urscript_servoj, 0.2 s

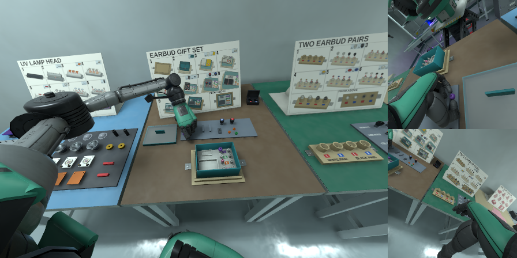R joints 92 135 -57 132 119 -67 -10, 302 -422 235, 0 0 -100, 98 21 0, 96, tips 15 -12 123, 21 106 124, 4 106 125, -13 107 122, -28 104 102. L joints 89 50 -87 77 119 -93 -108, 493 234 1, 0 -1 -100, 69 72 -1, 9, tips 17 -29 106, 18 -64 107, 7 -43 74, -10 -41 66, -22 -39 59. Torso joints 181. Base. Camera 170 32 425, 62 30 -72, 36 -93 -8
servoj([1.6070, 2.3499, -0.9965, 2.3123, 2.0829, -1.1761, -0.1766]) # right
rq_move(0) # right
set_thumb([0.015, -0.012, 0.123]) # right
set_index([0.021, 0.106, 0.124]) # right
set_middle([0.004, 0.106, 0.125]) # right
set_ring([-0.013, 0.107, 0.122]) # right
set_little([-0.028, 0.104, 0.102]) # right
servoj([1.5543, 0.8664, -1.5192, 1.3413, 2.0832, -1.6197, -1.8864]) # left
rq_move(231) # left
set_thumb([0.017, -0.029, 0.106]) # left
set_index([0.018, -0.064, 0.107]) # left
set_middle([0.007, -0.043, 0.074]) # left
set_ring([-0.010, -0.041, 0.066]) # left
set_little([-0.022, -0.039, 0.059]) # left
set_torso([0.181])
set_base([0.000, 0.000, 0.0000])

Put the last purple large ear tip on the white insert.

servoj([1.6056, 2.3482, -0.9948, 2.3124, 2.0821, -1.1760, -0.1744]) # right
servoj([1.5496, 0.8666, -1.5191, 1.3379, 2.0806, -1.6173, -1.8915]) # left
set_thumb([0.017, -0.030, 0.106]) # left
set_index([0.017, -0.064, 0.108]) # left
set_middle([0.007, -0.043, 0.073]) # left
